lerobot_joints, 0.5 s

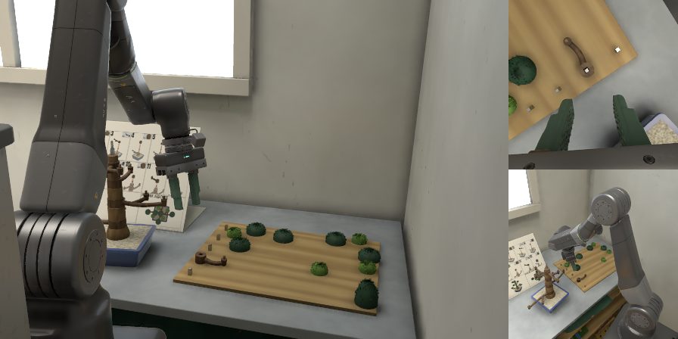R joints 0 37 90 -11 62 -43, 512 -96 154, -15 -16 -98, -76 65 0, 40. Torso joints 465. Base. Camera -518 -308 555, 95 5 -29, 6 -100 2
{"j1.pos": -0.5, "j2.pos": 36.7, "j3.pos": 90.1, "j4.pos": -10.6, "j5.pos": 62.0, "j6.pos": -43.3, "grip.pos": 36, "t1.pos": 464.8, "forward.pos": 0.0, "left.pos": 0.0, "turn_left.pos": 0.0}

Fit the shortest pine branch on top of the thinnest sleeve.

{"j1.pos": 3.3, "j2.pos": 41.8, "j3.pos": 96.4, "j4.pos": -14.2, "j5.pos": 48.1, "j6.pos": -51.3, "grip.pos": 36, "t1.pos": 464.9, "forward.pos": -0.1, "left.pos": 0.0, "turn_left.pos": 0.0}
